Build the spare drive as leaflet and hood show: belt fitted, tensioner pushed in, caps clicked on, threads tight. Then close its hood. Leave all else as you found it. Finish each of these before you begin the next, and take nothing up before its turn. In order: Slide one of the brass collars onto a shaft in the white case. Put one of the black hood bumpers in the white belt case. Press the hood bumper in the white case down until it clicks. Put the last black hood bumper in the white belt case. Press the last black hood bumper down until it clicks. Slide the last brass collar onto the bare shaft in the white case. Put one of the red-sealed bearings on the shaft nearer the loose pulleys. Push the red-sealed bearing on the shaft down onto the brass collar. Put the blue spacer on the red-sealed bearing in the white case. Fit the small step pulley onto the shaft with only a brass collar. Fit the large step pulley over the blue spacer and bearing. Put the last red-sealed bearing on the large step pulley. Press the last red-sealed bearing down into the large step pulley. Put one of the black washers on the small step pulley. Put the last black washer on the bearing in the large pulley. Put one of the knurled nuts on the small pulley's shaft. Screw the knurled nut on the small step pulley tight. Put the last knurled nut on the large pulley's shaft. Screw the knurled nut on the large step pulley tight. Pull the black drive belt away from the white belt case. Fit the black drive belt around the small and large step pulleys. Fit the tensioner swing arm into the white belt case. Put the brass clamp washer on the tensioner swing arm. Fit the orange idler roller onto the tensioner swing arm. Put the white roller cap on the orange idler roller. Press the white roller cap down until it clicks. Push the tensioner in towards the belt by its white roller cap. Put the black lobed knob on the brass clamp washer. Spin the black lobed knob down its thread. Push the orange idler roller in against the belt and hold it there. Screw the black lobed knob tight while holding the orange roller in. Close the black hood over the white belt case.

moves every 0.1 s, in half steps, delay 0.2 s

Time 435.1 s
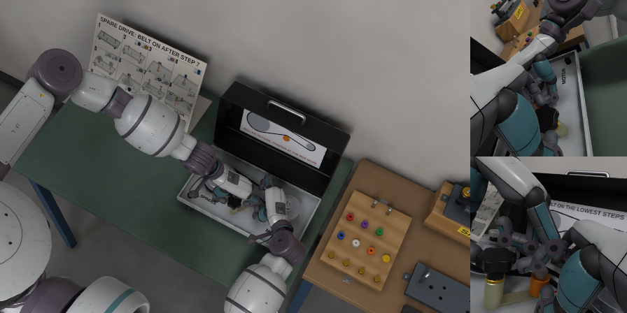C560 R539920446467579551520453586026t525526633i525591635m509554593e492905303 L519913438500600500401500511029t525476633i524408635m509446591e401797467

hold
L499500497499478502500e469552507
L498500499499456502500
L497502501500444500500
L500496504503434499500
L500498500503418499500e493582486
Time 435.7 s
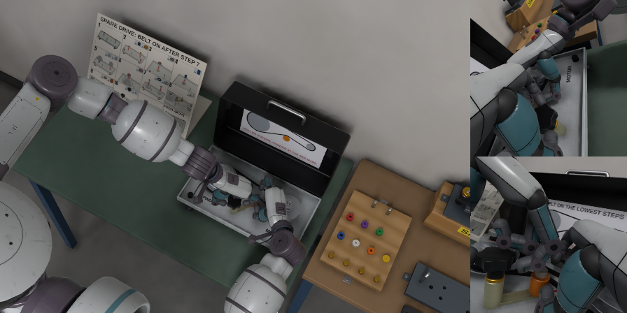C560 R539920446467579551521453586026t525526633i525591635m509554593e492905303 L519913438499600499400499492029t525476633i524408635m509446592e397805468

L499502497503404499500
L501500498502400501500e543566470
Rt499500501 L499500497502398501500
L502500496504398502500e576550453
Rt499500500 L500502494504398502500
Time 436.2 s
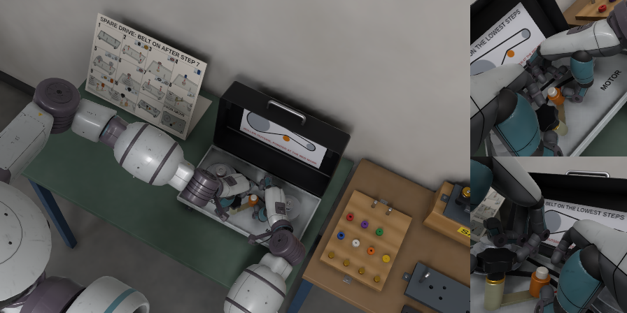C560 R539919446467579551520453586026t525526633i525591635m509554593e492905303 L518913438500600498432499426029t524476633i524408635m509446592e396825464

L502500496503398503500e588534444
L500502496501398503500e587534441
L502498496503398503500
L500502494502414505500e565542442
L500502496500452504500
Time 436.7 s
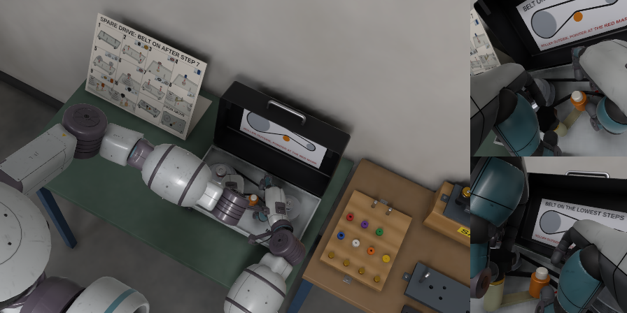C560 R539919446467579551520453586027t524526633i525591635m509554593e492905303 L518912438502600499515499401029t524477633i524408635m509446592e414836452

hold
L499498502502498501500
Lt500497500i501503500
Rt501500500 Lt500493500i501505500
Lt500490500
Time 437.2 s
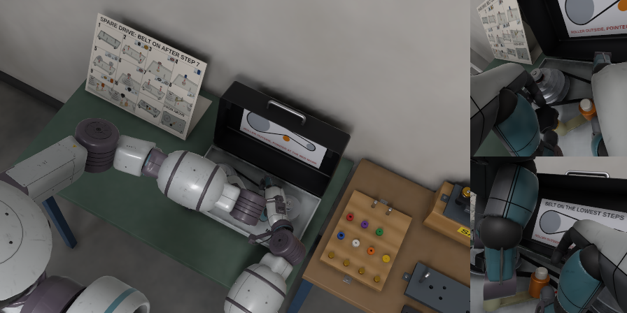C560 R539919446467579551520453586026t523526633i525591635m509554593e492905303 L518912437500600500544500410029t524476633i524408635m509446592e422841444

Lt499501500i500505500
Lt500493498i501509497m500500499
Lt502483494i503519492m500500496
Lt503472489i505526487
Lm500500496
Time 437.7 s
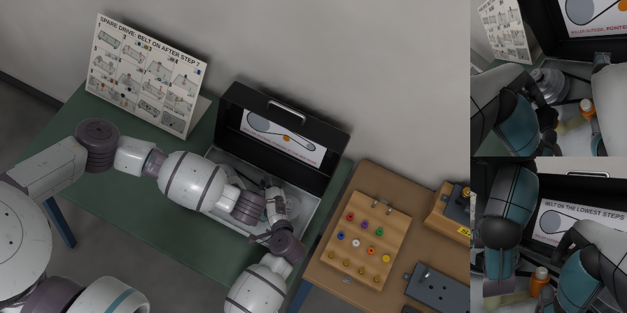C560 R539920446467579551520453586027t524526633i525591635m509554593e492905303 L518913437500600500544500410023t524473633i525413635m509446592e422841444

Lt503472489i505527487m500500496
Lm500500496
Lm500500496
Lm500500496
hold
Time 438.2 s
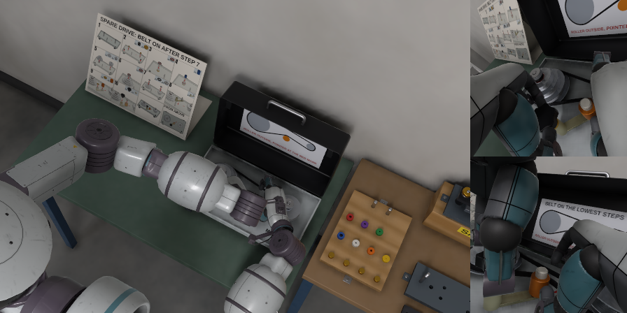C560 R539919446467579551520453586027t524525633i525591635m509554593e492905303 L518913437500600500544500410021t524471633i525413635m509446585e422842444

L500500500500504500500m500500497
L499500502500528500500
Rt500501500 L499498502500556500500m500499498e465468537
L500498504498574499500
L500498504498574499500
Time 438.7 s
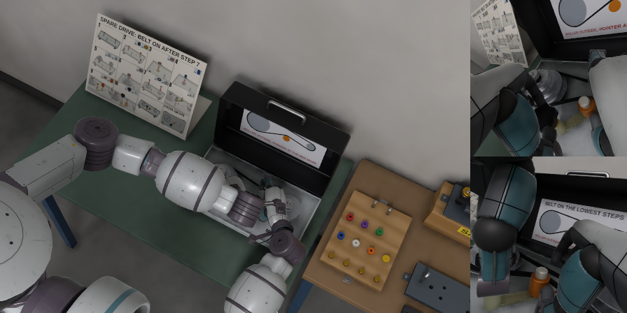C560 R539919446467579551520453586027t524525633i525591635m509554593e492905303 L518913437500600500532500405021t525470633i525413635m509446580e421841445

L501500503498550499500e463470532
L501500503501524498500
Rt501501499
L502500501498502499500
Rt500501499
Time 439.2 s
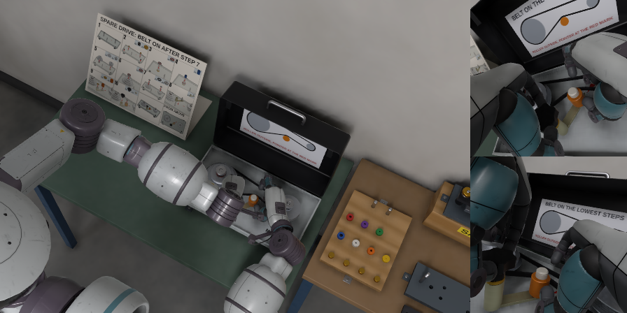C560 R539919446467579551520453586026t524526633i525591635m509554593e492905303 L518913438500600501491501400021t527470633i525413635m509445579e413833454

hold
hold
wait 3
Rt500500501 L503500503500526500500
L503500503500550500500
L503498503500564500500e455464535
